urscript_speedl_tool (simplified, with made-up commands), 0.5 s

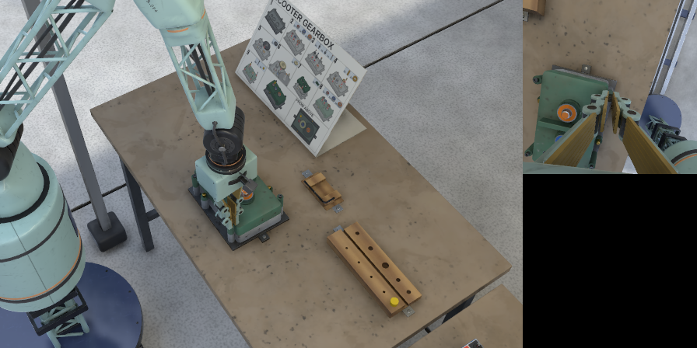R -78 1435 949, 0 100 0, -77 0 -64, 7. Camera 1547, 0 80 60, 100 0 0

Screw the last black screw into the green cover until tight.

speedl(in_tool([0.000, 0.000, 0.000, 0.00, 0.01, 0.96]), a=5)
rq_move(255)
